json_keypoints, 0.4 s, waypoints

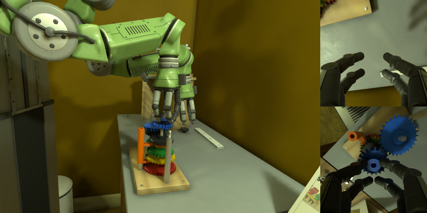R 352 4 190, 3 -1 -100, 42 91 0, 20, tips 18 -18 147, 18 19 146, -18 9 143, -18 -9 143. L 447 198 138, 17 0 -98, 0 100 0, 35, tips 19 25 147, 18 -26 146, -18 -25 147, -18 25 147. Base. Camera 320 -546 335, 2 98 -20, 100 0 5
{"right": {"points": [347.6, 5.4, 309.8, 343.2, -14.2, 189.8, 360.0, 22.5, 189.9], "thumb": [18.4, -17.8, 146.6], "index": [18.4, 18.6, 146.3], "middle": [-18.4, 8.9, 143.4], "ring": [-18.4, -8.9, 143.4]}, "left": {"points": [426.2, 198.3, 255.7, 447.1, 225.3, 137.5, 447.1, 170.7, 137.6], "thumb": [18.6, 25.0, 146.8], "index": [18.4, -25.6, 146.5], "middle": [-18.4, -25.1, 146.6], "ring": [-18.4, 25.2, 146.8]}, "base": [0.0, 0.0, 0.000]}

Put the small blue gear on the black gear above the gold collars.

{"right": {"points": [347.8, 5.2, 307.3, 346.6, -7.4, 187.3, 357.1, 15.3, 187.4], "thumb": [18.4, -10.5, 144.2], "index": [18.4, 8.7, 143.1], "middle": [-18.4, 8.5, 143.4], "ring": [-18.4, -8.5, 143.4]}, "left": {"points": [426.2, 198.3, 255.6, 447.2, 225.3, 137.4, 447.2, 170.6, 137.6], "thumb": [18.6, 25.6, 146.8], "index": [18.4, -26.0, 146.4], "middle": [-18.4, -24.6, 146.6], "ring": [-18.4, 24.8, 146.8]}, "base": [0.1, 0.0, 0.000]}
